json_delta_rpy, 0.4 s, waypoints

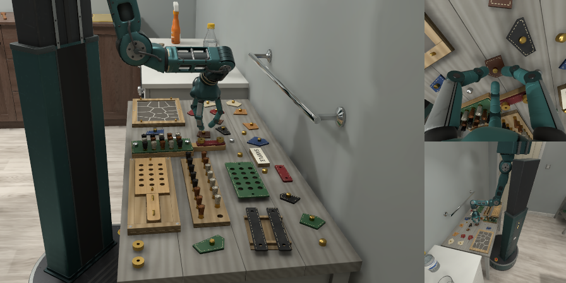R 238 254 43, -1 0 -100, 93 -36 -1, 28, tips 0 -23 153, 19 11 153, -19 11 153. Base. Camera 821 -853 576, -40 81 -43, 89 46 5

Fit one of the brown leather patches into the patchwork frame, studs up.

{"arm": {"position": {"x": 0.3, "y": 0.3, "z": -2.2}, "rotation": {"roll": 0.0, "pitch": -0.1, "yaw": 0.4}, "thumb": {"thumb_x": 0.0, "thumb_y": 0.4, "thumb_z": -0.5}, "index": {"index_x": 0.1, "index_y": 0.4, "index_z": 0.1}, "middle": {"middle_x": -0.1, "middle_y": 0.5, "middle_z": 0.1}}, "base": {"forward": 1.3, "left": 0.0, "turn_left": -0.1}}
